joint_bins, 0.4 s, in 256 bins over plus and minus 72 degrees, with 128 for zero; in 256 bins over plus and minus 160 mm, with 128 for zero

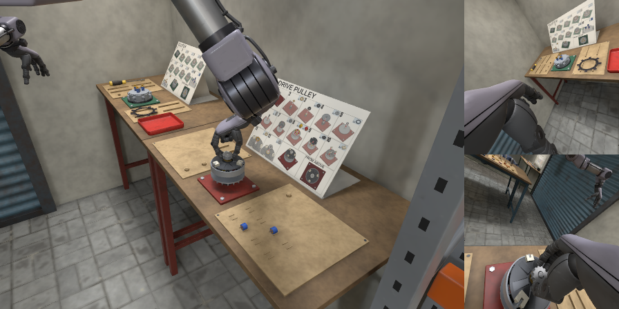R joints -16 35 97 71 -75 -86, 283 -360 117, -1 -1 -100, 13 99 -1, 27, tips 14 26 124, 22 68 125, 5 68 125, -11 40 60, -27 38 55. L joints 21 21 80 23 -65 -4, 593 424 260, 0 0 -100, -100 0 0, 96, tips 15 12 123, 26 -105 124, 5 -106 125, -16 -106 122, -40 -102 103. Torso joints 742. Base. Camera -541 -424 594, 86 5 -50, 6 -100 0

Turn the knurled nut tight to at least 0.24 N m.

105 118 145 80 180 221 30 129 131 127 128 127 127 128 126 128 128 129 126 128 129 126 128 128 128 128 128 128 255 128 128 128 128 128 128 128 128 128 128 128 128 128 128 128 128 128 128 128
